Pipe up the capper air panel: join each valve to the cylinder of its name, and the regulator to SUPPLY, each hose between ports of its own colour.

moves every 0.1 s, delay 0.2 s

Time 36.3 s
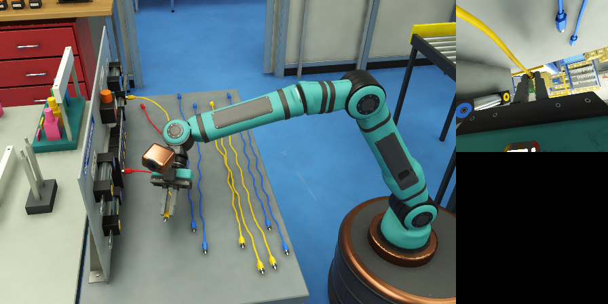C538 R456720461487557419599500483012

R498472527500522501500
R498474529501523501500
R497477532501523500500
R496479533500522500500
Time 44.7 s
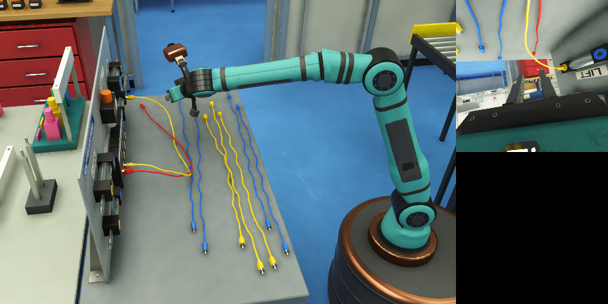C538 R447706598448557563423499437029

R501509566500523499500
R501511565500523499500
R501513564501522499500
R501517561501518500500
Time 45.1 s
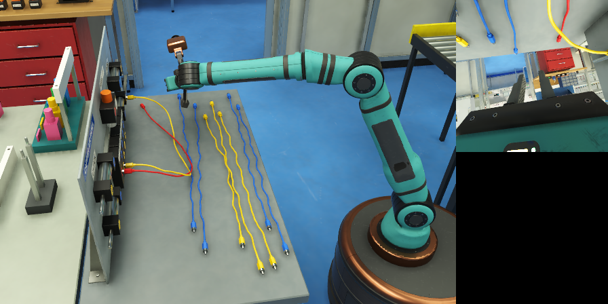C538 R447709622467558575408499460027

R501521556501514500500
R502522544501509500500
R501520531
R501513517
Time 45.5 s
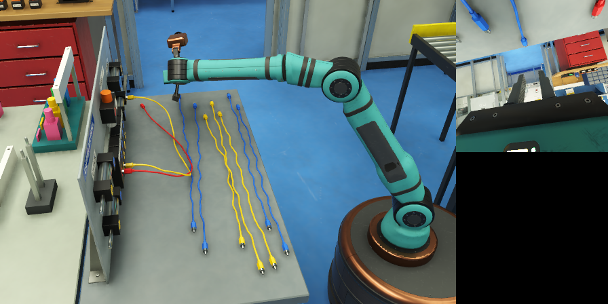C538 R447715644486558580402500482027

R501507508
hold
hold
hold
